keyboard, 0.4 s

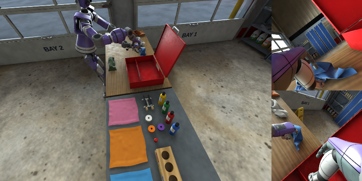R -10 661 1162, -9 100 -5, 86 10 50, 32, tips 15 14 124, 15 79 125, 6 43 74, -10 40 66. L 38 819 1374, 52 85 9, -84 52 -15, 22, tips 15 -21 124, 16 -72 126, 6 -43 75, -10 -40 66. Base. Camera 1734, -1 76 64, 100 2 0

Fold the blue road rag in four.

L> d17 f8 w1 x1 thumb 0 -1 -1
